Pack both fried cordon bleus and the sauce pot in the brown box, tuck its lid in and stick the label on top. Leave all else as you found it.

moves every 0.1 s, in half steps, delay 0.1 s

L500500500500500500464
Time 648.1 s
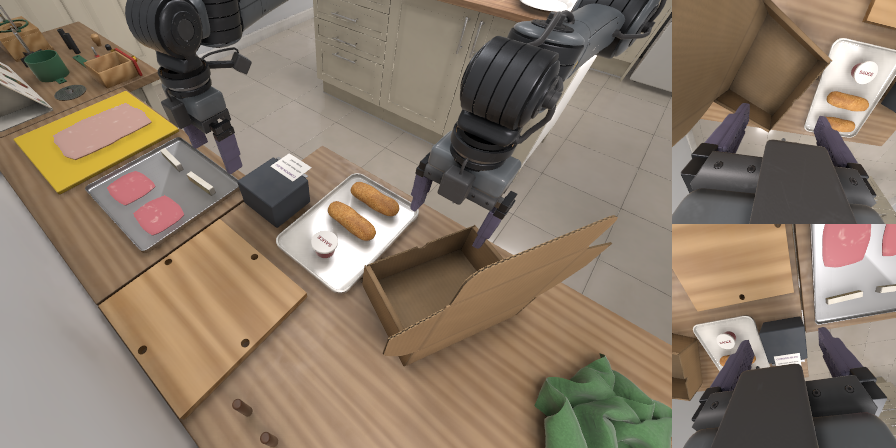C553 R443599363500600500425500566094e491544440 L540598324500600500425500566094e603552388

L495506507500508498500
L485514516501518496500
L477522524501528494500
L473526528501534494500
L472526530501536494500
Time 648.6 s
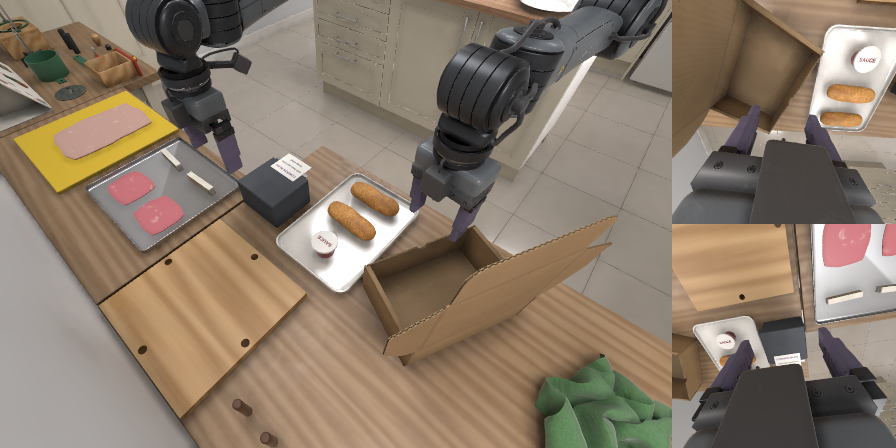C553 R443599363500600500425500566094e491544440 L536602328504600500436502577059e603552387

L472526530501536492500
L472528530499538492500
L472528530499538492500
L472526530501538492500
L472526530501536494500
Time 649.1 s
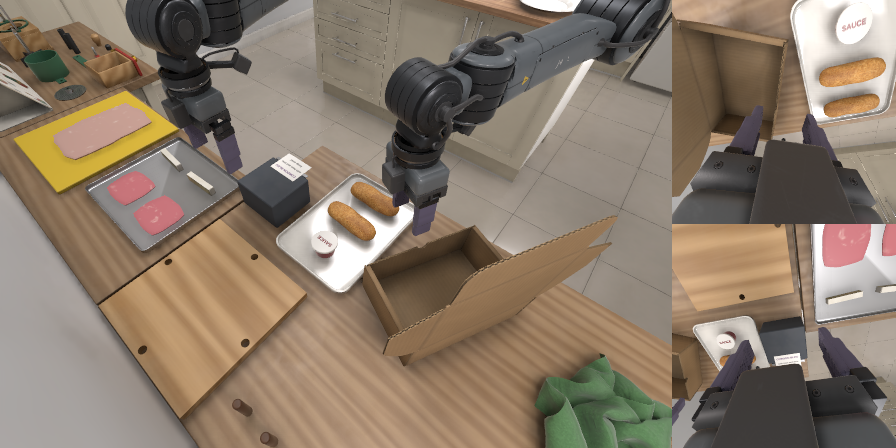C553 R444599363500600500425500566094e491544440 L528609336511599498468506594058e601552382

L475524528501536494500
L477524528501538492500
L473524528501538492500
L473526528499536492500
L475524528499536492500
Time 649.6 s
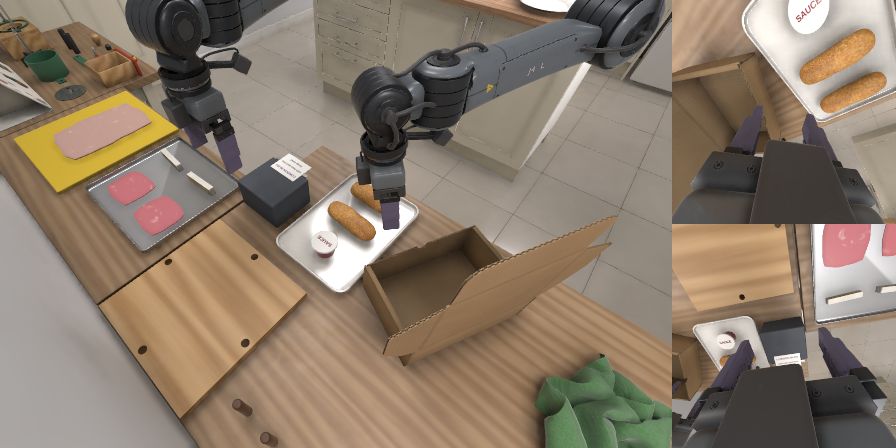C553 R443599363500600500425500566094e491544440 L521616344517598494503506600058e597551378

L477524526501538492500
L475524526501538494500
L475522528501536494500
L475522528501536492500
L475522526499536492500
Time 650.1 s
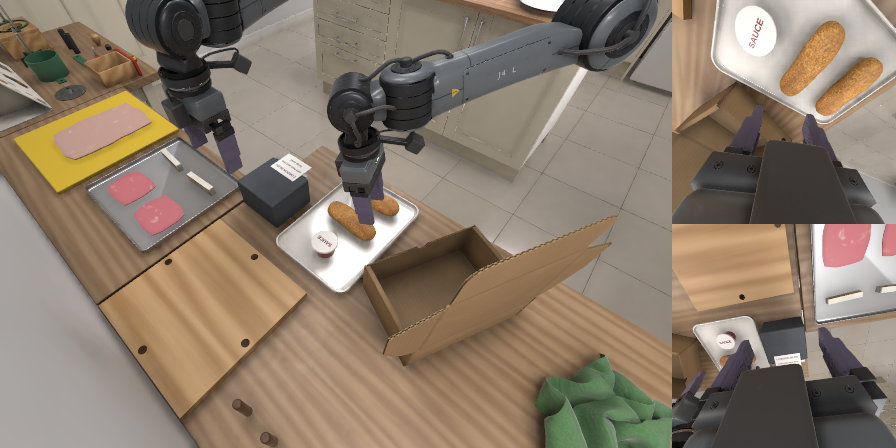C553 R444599363500600500425500566094e491544440 L514623351521597487538504592058e590550373

L475522526499538494500
L475522526501538494500
L478520522501532492500
L480516519499526494500
L488510512499518496500
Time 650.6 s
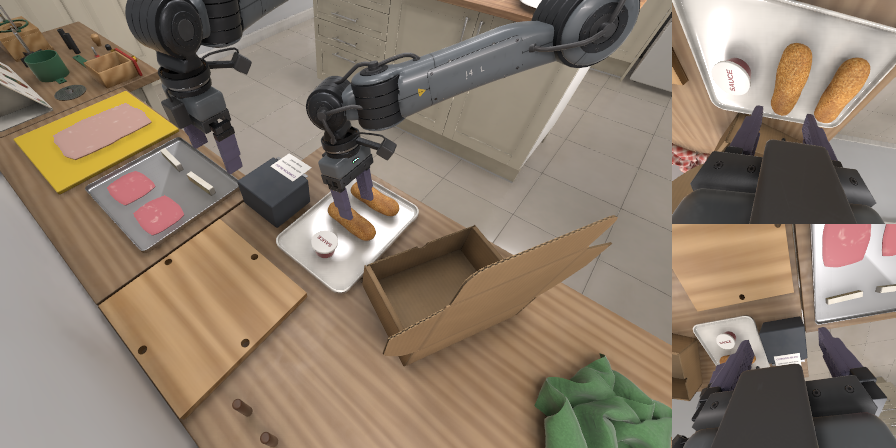C553 R443599363500600500425500566094e491544440 L508629358522595479567501575058e581547370

hold
hold
L500504500
L502522500
L500540500502498502500
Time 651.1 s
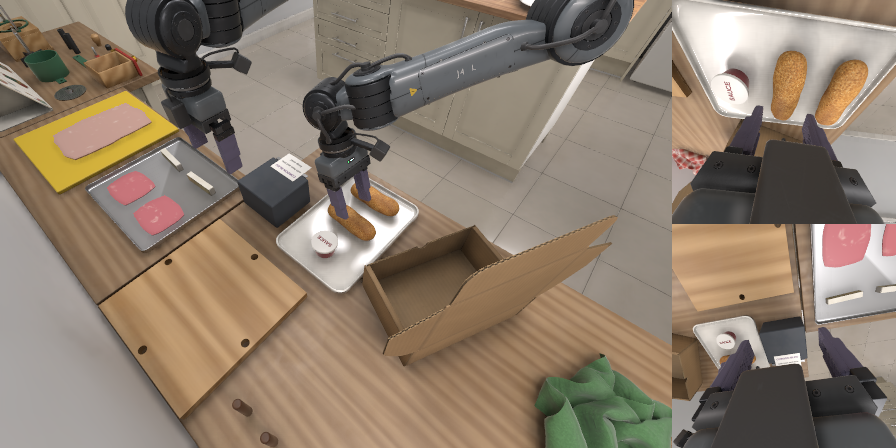C553 R443599363500600500425500566094e491544440 L507630359522595478571500571058e578546370

L500552500
L500556500500498500500
L500546500
L498532500
L500518498
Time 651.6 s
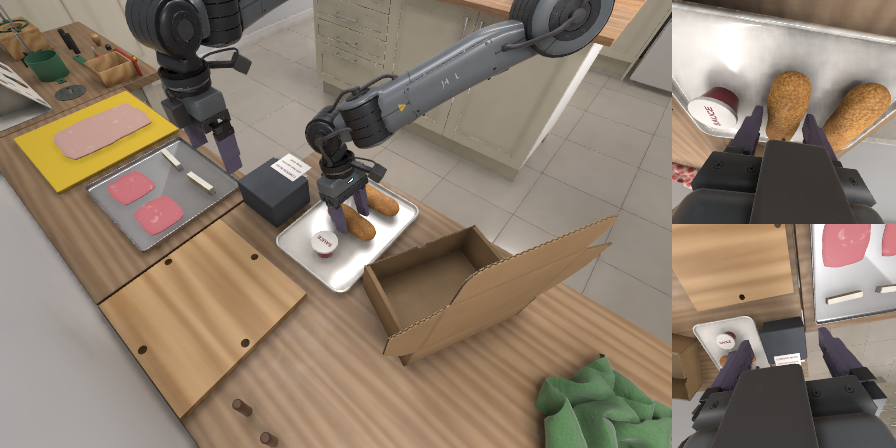C553 R443599363500600500425500566094e491544440 L507643359522595478570500572058e571544370

hold
hold
L502500502500500500478
hold
L500500500
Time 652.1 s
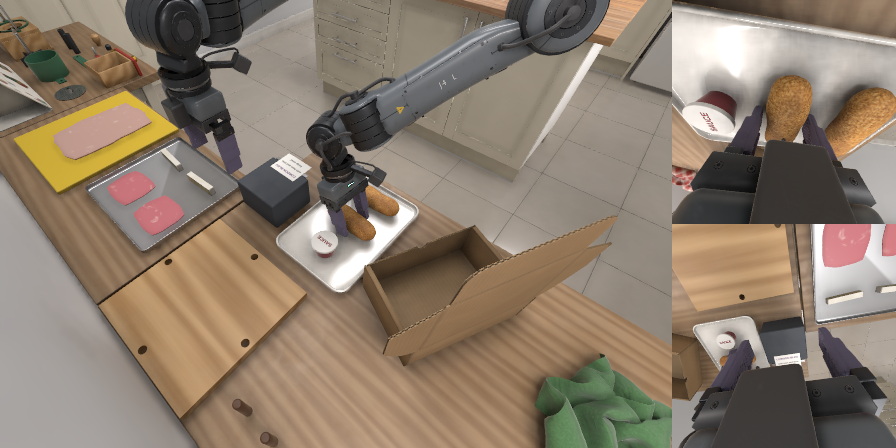C553 R443599363500600500425500566094e491544440 L507645359522595478570500572058e570544370

hold
hold
hold
hold
hold
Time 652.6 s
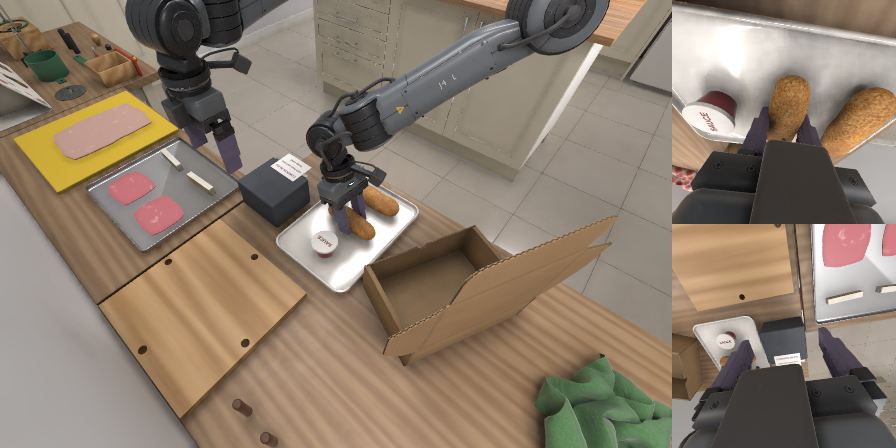C553 R443599363500600500425500566094e491544440 L507645359522595478570500572040e570544371

hold
hold
L503474494500504500497
L509448485498506498500
L518434465498510498500
L526428448498516498500
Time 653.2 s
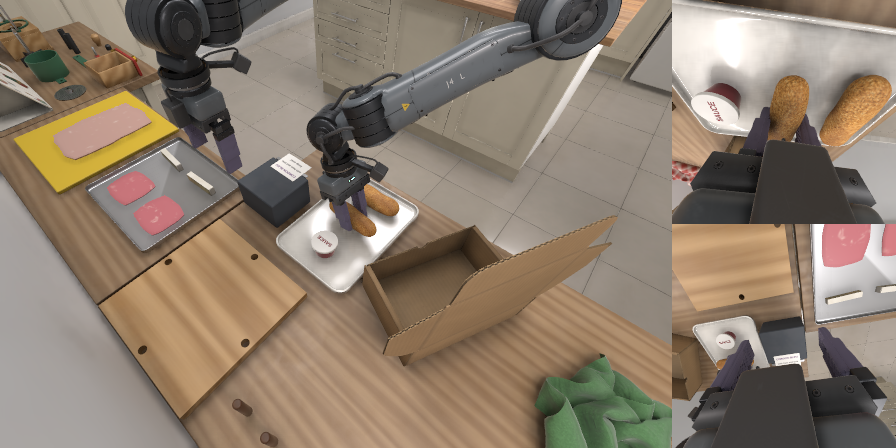C553 R443599363500600500425500566094e491544440 L508640357522595477571500570038e575545369

L534432433497518495500
L537442427499518496500
L538454423500518498500
L541468418500516498500
L542482412500516500500
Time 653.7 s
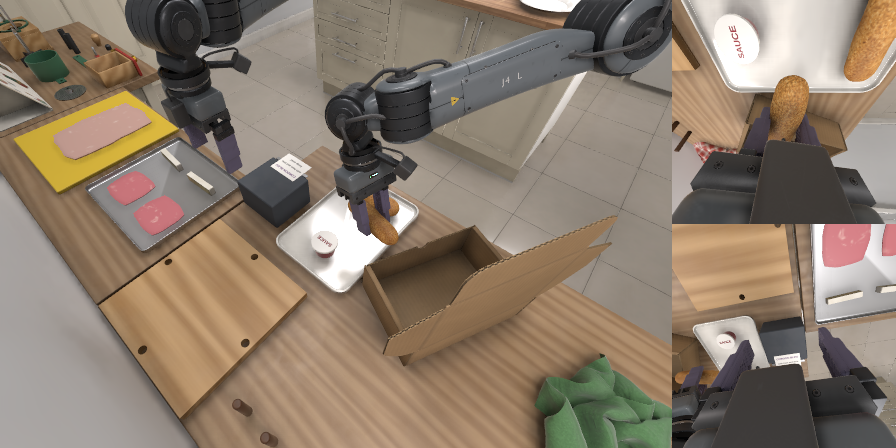C553 R443599363500600500425500566094e491544440 L517623340520594473582499557037e590547362

L542492412500518502500
L544502412502518502500
L541508416502518502500
L533508427502516502500
L524504445502512502500
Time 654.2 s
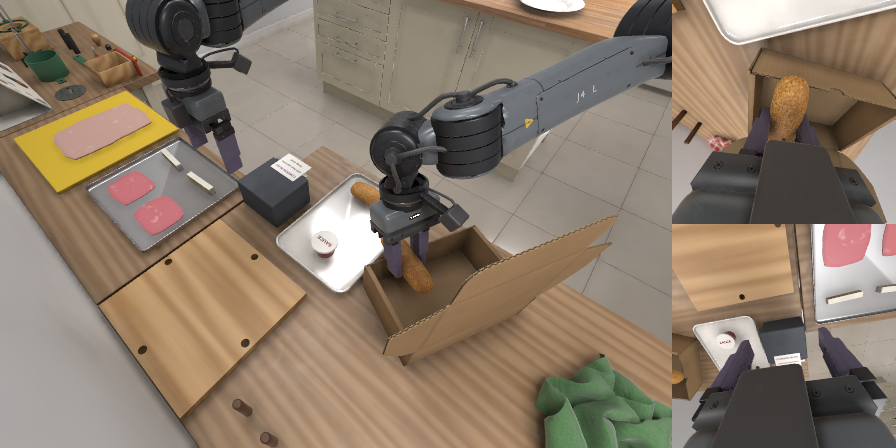C553 R443599363500600500425500566094e491545440 L529622316514595471590500543037e601544352

L513502472
hold
L498500502500500500500
hold
L500504500
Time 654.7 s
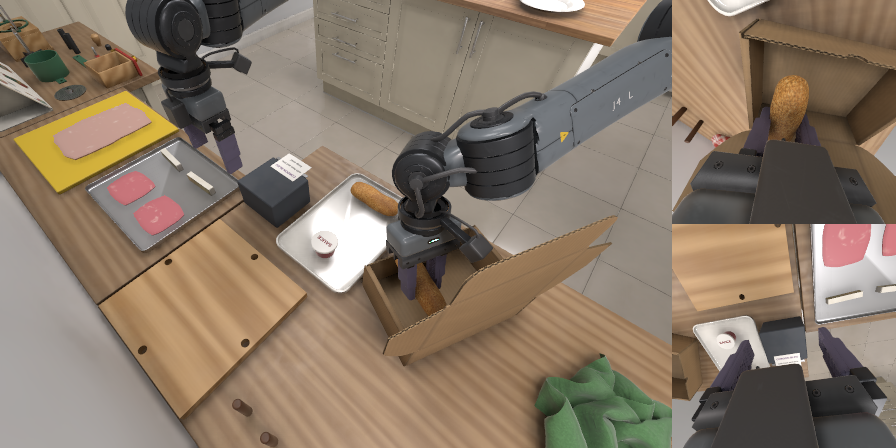C553 R443599363500600500425500566094e491544440 L532622308512595471593500538037e604542349

L500530498
L500560498
L500580498
L500584500
L500568500
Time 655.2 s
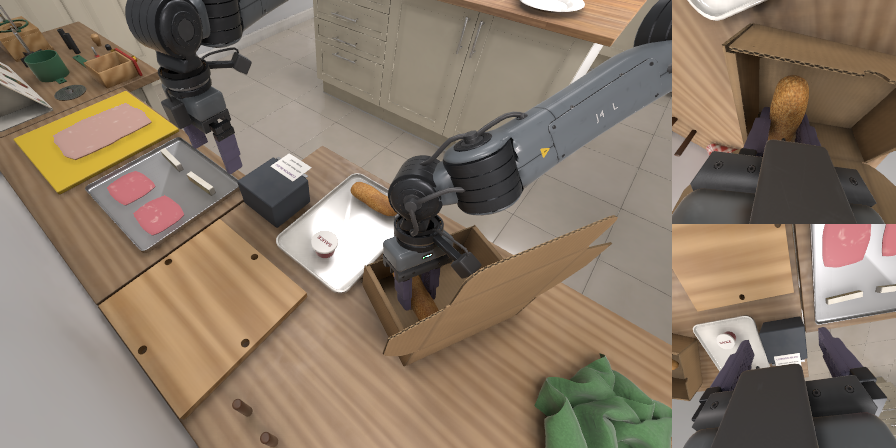C553 R443599363500600500425500566094e491544440 L532634308512595471592500538037e600540346

L500546500500500500511
L500522498
hold
L500498500
hold
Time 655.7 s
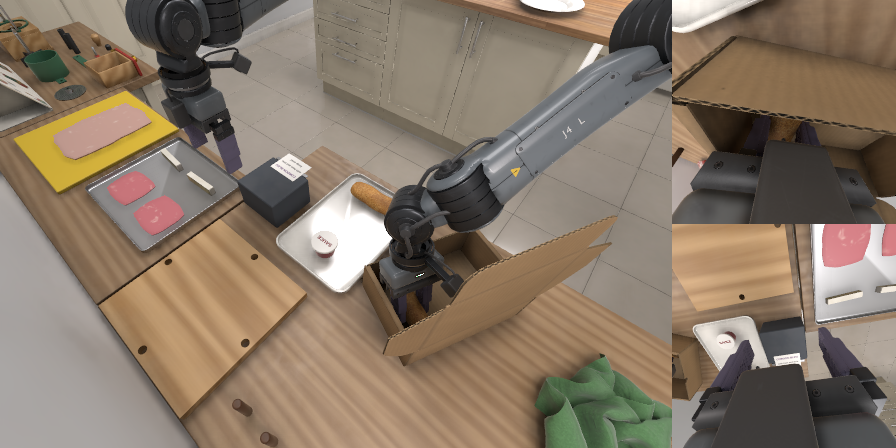C553 R443599363500600500425500566094e491544440 L532645308512595471592500538037e593540346

hold
hold
hold
L500470502
L499438504
L499422516500494500500
